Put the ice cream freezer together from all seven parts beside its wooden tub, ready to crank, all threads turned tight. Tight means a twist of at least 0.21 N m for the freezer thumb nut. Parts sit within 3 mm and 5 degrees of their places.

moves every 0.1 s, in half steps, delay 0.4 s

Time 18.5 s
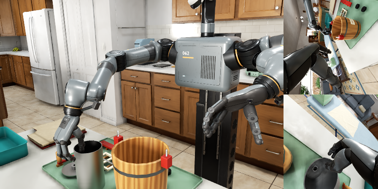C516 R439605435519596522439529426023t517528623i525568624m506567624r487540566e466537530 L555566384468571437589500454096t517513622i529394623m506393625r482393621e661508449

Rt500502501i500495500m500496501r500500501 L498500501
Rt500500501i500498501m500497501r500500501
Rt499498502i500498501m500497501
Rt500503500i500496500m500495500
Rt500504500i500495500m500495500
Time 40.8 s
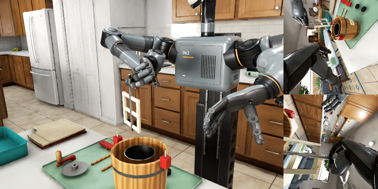C516 R489545433422531445550478416000t516535607i525554609m506545564r486542556e459511550 L555566384468571437589500454096t517513622i529394623m506393625r482393621e661507449

R499506503
hold
hold
hold
hold
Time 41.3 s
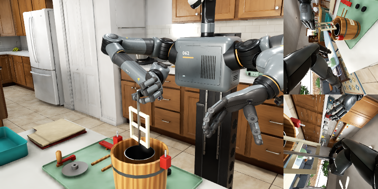C516 R494555427425529441555478420000t516535607i525554609m506545564r486542556e461518541 L555566384468571437589500454096t517513622i529394623m506393625r482393621e661508449

hold
hold
hold
Rt505511495i499489493
hold
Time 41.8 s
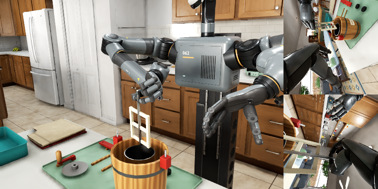C516 R494555427425529440555478420000t516535607i525554609m506545564r486542556e461518541 L555566384468571437589500454096t517513622i529394623m506393625r482393621e661508449

R500500500494500502500
R500504500482500502500
R500508500475500503500
R500508500477498501500
R500504500484498501500
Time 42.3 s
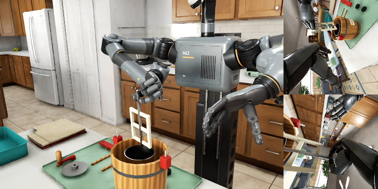C516 R494555427425529440555478420000t517535607i525554609m506545564r486542556e461518541 L555566384468571437589500454096t517513622i529394623m506393625r482393621e661508449

R501502502
R501500502498500501500
hold
hold
hold
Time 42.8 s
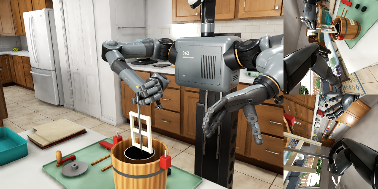C516 R494556427425517436556465425000t517535607i525554609m506545564r486542556e460526540 L555566384468571437589500454096t517513622i529394623m506393625r482393621e661508449

hold
hold
R501500502501500504500
R503504501500500510500
R503508501498500511500
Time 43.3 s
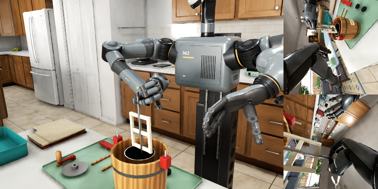C516 R494556427425516436557465426000t517535607i525554609m506545564r486542556e460526540 L555566384468571437589500454096t517513622i529394623m506393625r482393621e661508449

R500510500
R500510500
R500510500
R501510502501500502500e501496494
R501508502
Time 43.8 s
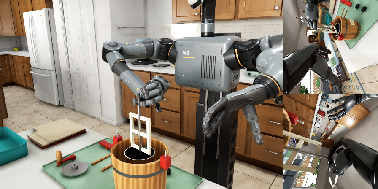C516 R494557427425512435559467426000t517535607i525554609m506545564r486542556e461527539 L555566384468571437589500454096t517513622i529394623m506393625r482393621e661508449

R502506499
R500504500
hold
hold
hold
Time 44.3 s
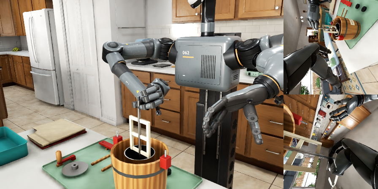C516 R494560427424511435559468426000t517535607i525554609m506545564r486542556e461527539 L555566384468571437589500454096t517513622i529394623m506393625r482393621e661507449

hold
hold
R501500502
hold
hold
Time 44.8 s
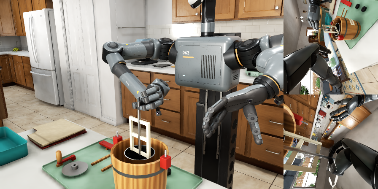C516 R494560427424511435559469426000t517535607i525554609m506545564r486542556e461528538 L555566384468571437589500454096t517513622i529394623m506393625r482393621e661507449

R501498502
hold
R500502500
R500522500
R501548502
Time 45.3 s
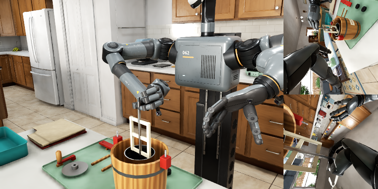C516 R494561427424511435559469426000t517535607i525554609m506545564r486542556e461528538 L555566384468571437589500454096t517513622i529394623m506393625r482393621e661507449

R500572500e508540487
R500588500e514546481
R500590500e515548483
R501584502e516546484
R501564502
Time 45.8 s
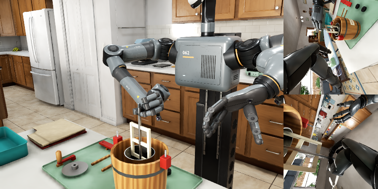C516 R494566427424511436559469426000t517535607i525554609m506545564r486542556e461531538 L555566384468571437589500454096t517513622i529394623m506393625r482393621e661507449

R501544502
R501520502
hold
hold
R500500500
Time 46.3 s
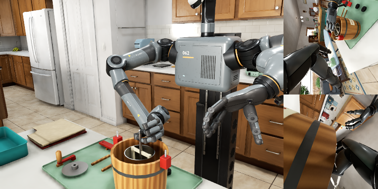C516 R494589427424511435559468426000t517535607i525554609m506545564r486542556e465543534 L555566384468571437589500454096t517513622i529394623m506393625r482393621e661507449

R500506500
R500510500
R500510500
R501510502
R501510502
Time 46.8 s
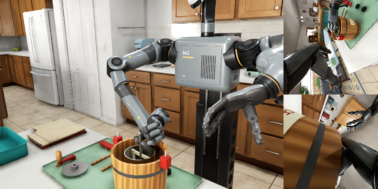C516 R494591427424511436559468426000t517535607i525554609m506545564r486542556e466545533 L555566384468571437589500454096t517513622i529394623m506393625r482393621e661507449

R500510500
R501498502
hold
hold
hold
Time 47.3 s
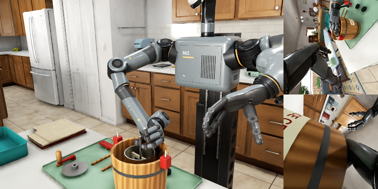C516 R494594427424511435559468426000t517535607i525554609m506545564r486542556e467547533 L555566384468571437589500454096t517513622i529394623m506393625r482393621e661507449

hold
hold
R494498495502500496500
R489498491505500494500
R488498489505500494500
R490500490505500494500t502509496i499492496
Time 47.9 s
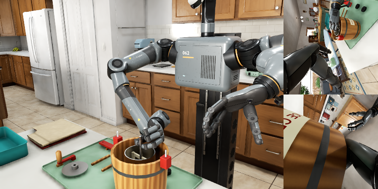C516 R494594427424511435559469426000t517535607i525554609m506545564r486542556e466547533 L555566384468571437589500454096t517513622i529394623m506393625r482393621e661507449

Rt501503499i500497499
R500498500502500499500t500499500i500501500
hold
Rt500498499i500502499
R498500501t500498499i500502499
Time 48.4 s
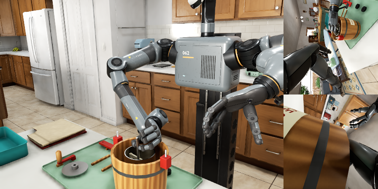C516 R492594425425518436557469424000t517535607i525554609m506545564r486542556e466546534 L555566384468571437589500454096t517513622i529394623m506393625r482393621e661507449

Rt500494501i501507499m500500502r500499502
Rt500493501i501509500m500499505r500499505
R500500500t500496500m500498507r500499505
Rm500499507r500499506
Rm500500506r500499505
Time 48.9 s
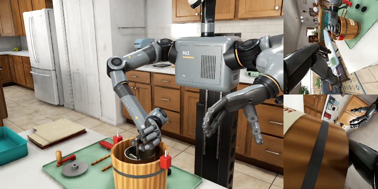C516 R492594425425518436557469424003t517532607i525557608m506545564r486542556e466545534 L555566384468571437589500454096t517513622i529394623m506393625r482393621e661507449

Rr500499504
R500496500
R500478500m500500501r500500501
R501456502e490474507
R505438507497500502500e488466508
